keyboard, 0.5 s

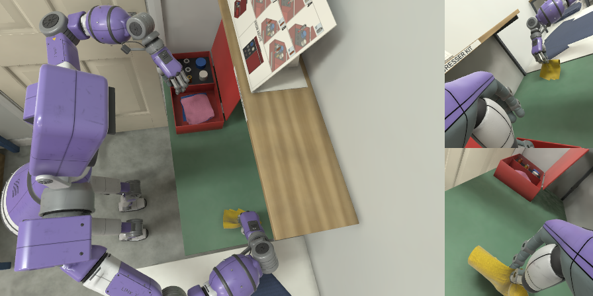R 185 1023 91, -1 100 5, -14 -5 99, 0, tips 16 46 123, 23 56 125, 2 48 124, -13 47 122. L -87 841 550, 18 97 -17, -72 24 66, 35, tips 15 -22 124, 21 -72 126, 4 -72 126, -13 -73 121. Base. Camera 1113, 10 93 36, 99 -11 0

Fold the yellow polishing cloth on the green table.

R> a31 r29 w19 i2 e4 L> x1
